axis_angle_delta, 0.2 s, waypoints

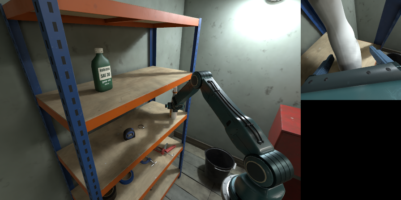R 557 -461 87, 50 -70 -51, -81 -58 1, 110. Camera 78 428 602, 57 -71 -42, -78 -63 0

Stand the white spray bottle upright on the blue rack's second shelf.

position: 0.2 -0.4 0.0
